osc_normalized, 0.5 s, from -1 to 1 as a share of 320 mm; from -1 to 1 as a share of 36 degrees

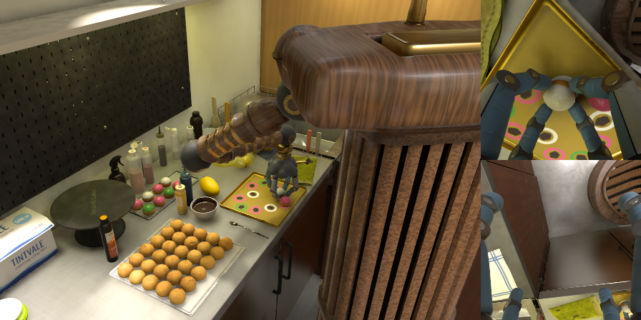R 427 -360 230, 0 0 -100, 4 100 0, 195, tips 0 -110 179, 109 0 179, 0 109 179, -109 0 179. L 533 163 30, 7 1 -100, -67 -74 -5, 43, tips 0 30 179, 33 1 179, 0 -33 179, -30 0 179. Base. Camera -859 525 1035, 85 -11 -51, -14 -99 0

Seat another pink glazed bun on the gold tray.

[0.000, 0.000, 0.000, 0.000, 0.000, 0.000, -1.00, 0.000, 0.000, 0.000, 0.000, 0.000, 0.000, 0.000, 0.000, 0.000, 0.000, 0.000, 0.000, -0.003, 0.053, 0.185, -0.002, 0.002, -0.012, 0.13, 0.000, 0.065, 0.000, 0.059, 0.000, 0.000, 0.000, -0.060, 0.000, -0.063, 0.000, -0.001, 0.000, 0.000, 0.000]
